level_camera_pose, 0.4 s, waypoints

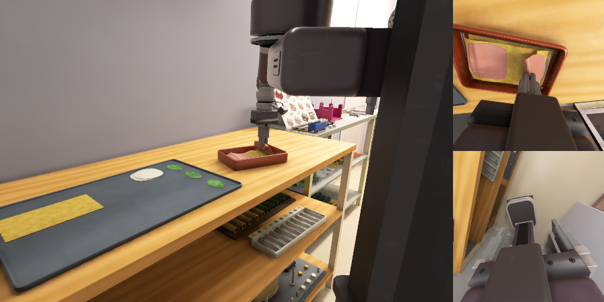R 446 97 736, 0 100 0, 100 0 -5, 94. L 146 262 1011, 0 100 -1, 89 0 45, 3. Base. Camera 1195, 0 29 96, 100 -2 0
R611524434500600500600500495094 L536565503500600499589500545003 B500500500

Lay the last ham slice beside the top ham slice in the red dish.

R612524434 L533572501500600499589500545002
